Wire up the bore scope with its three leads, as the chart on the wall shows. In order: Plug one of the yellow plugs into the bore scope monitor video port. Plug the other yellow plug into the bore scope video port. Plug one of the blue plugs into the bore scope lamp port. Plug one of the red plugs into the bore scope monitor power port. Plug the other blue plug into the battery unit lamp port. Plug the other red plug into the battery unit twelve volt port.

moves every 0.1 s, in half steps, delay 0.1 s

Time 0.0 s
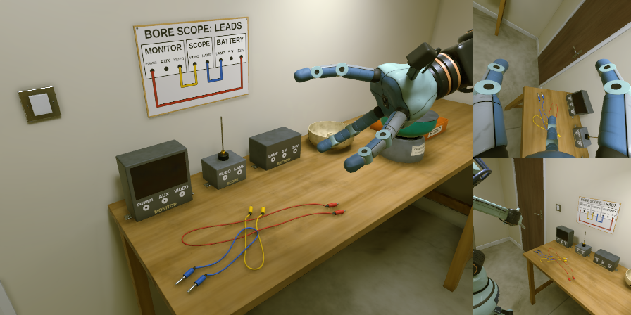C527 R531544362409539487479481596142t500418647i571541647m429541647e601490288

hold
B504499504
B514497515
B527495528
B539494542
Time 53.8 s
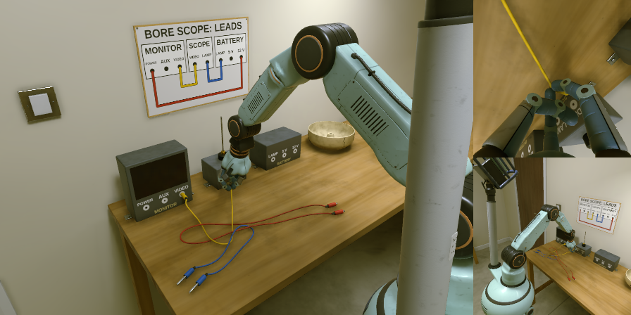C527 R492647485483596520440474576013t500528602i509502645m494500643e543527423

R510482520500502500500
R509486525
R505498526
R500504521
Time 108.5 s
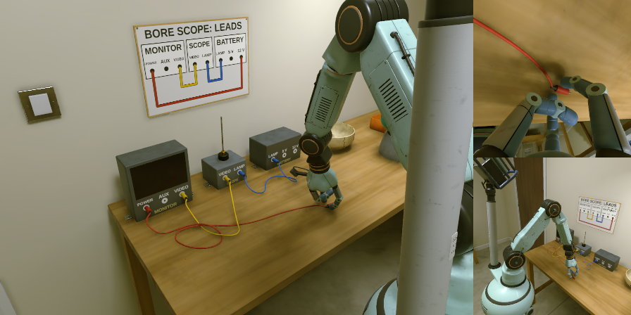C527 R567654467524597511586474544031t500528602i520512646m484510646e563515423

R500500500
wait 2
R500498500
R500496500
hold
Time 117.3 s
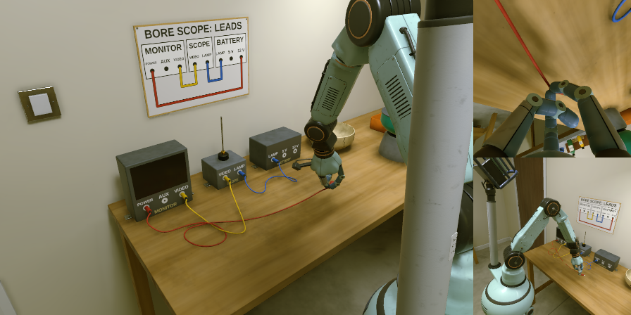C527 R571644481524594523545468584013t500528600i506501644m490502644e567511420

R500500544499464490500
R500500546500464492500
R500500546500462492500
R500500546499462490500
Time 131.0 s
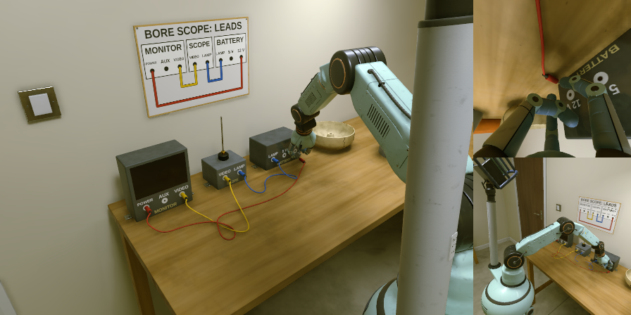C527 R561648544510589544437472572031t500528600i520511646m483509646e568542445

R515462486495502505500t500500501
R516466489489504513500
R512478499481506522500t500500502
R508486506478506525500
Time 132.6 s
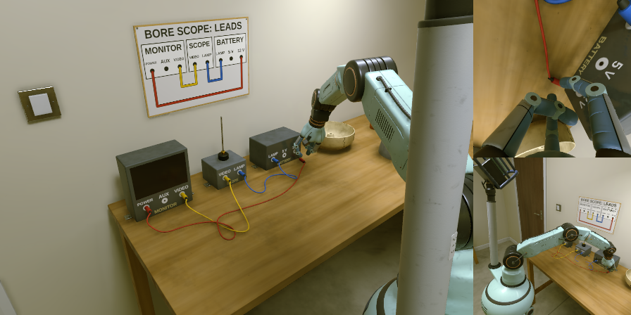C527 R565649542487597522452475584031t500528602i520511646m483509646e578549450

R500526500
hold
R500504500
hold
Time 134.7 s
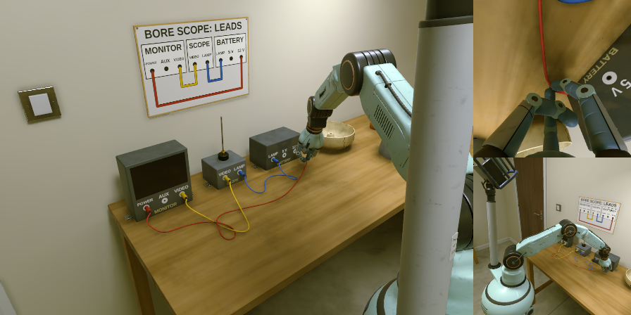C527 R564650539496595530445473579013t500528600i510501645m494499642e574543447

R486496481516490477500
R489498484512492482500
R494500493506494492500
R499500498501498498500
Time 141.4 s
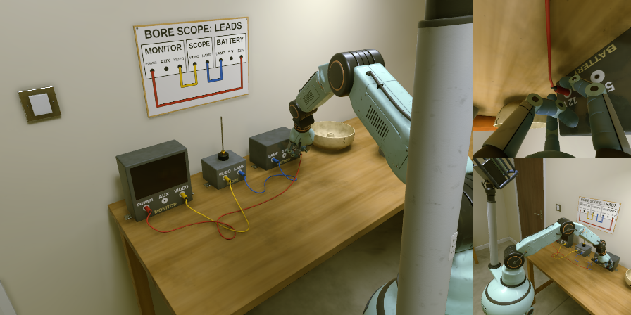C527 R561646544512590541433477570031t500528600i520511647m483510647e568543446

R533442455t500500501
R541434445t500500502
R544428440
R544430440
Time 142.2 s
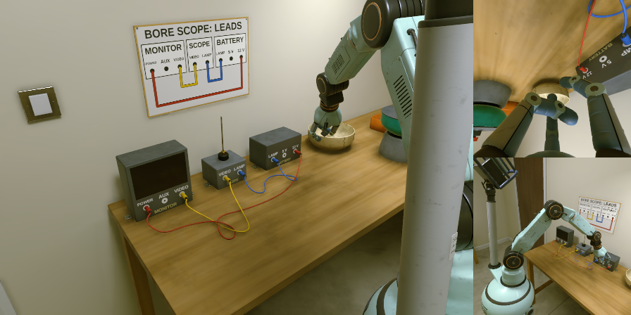C527 R577617522511590542432476570031t500528602i520511647m483510646e576513425

R514480482
hold
hold
hold
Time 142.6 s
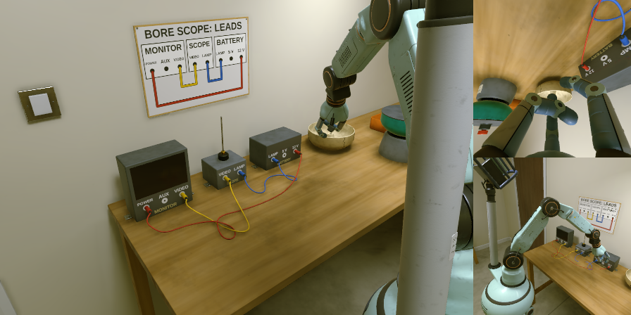C527 R580614518511590541433476570031t500528603i520511647m483510646e578508420

hold
hold
hold
hold
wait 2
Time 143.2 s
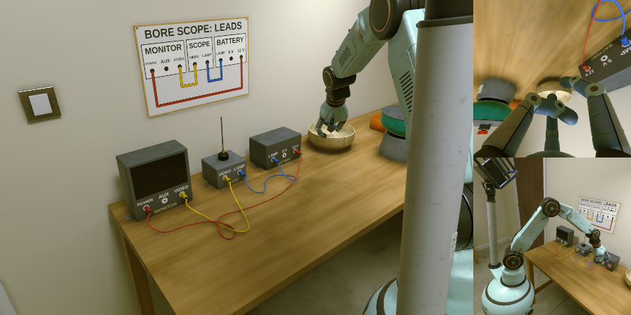C527 R580614518511591541433476570031t500528603i520511647m483510646e578509420

hold
hold
hold
hold
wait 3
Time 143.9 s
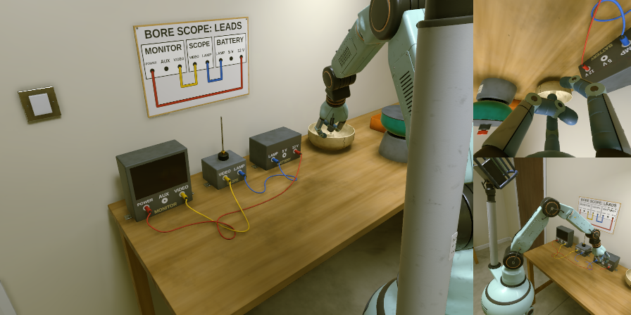C527 R580614518511591541433476570031t500528603i520511647m483510646e578509420

hold
hold
hold
hold
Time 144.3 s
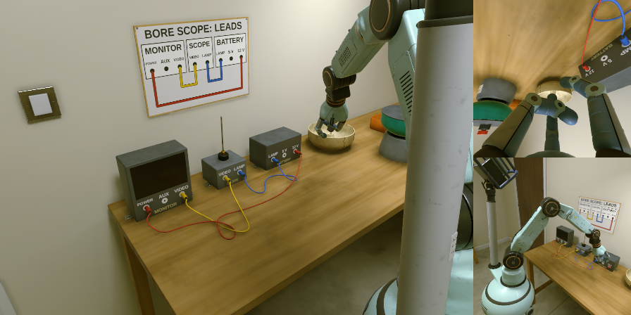C527 R580614518511591541433476570031t500528603i520511647m483510646e578509420

done
